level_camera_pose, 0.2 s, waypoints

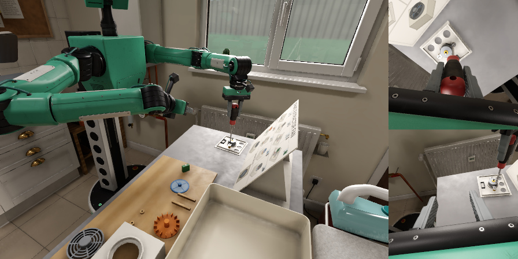R -37 291 719, 39 46 80, 90 0 -44, 56. L 188 340 799, 0 100 -1, -99 0 -14, 33. Base. Camera 525, 1 47 88, 100 -3 0
R491573430539546580590500456056 L547585450500600499401500486033 B500500500

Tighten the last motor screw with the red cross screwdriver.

L547585450500600500418500443000
